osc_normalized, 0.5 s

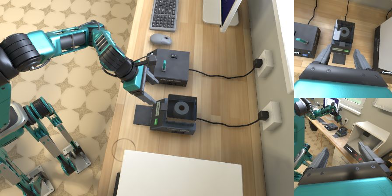R 340 -105 370, 5 95 -29, 91 8 41, 94. L 317 514 212, 41 42 -81, 71 -70 0, 70. Camera 632 230 954, -36 30 -88, 61 79 2

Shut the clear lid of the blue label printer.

[0.000, 0.000, 0.000, 0.000, 0.000, 0.000, -1.00, -0.005, -0.007, 0.040, 0.000, 0.000, 0.000, -0.49]
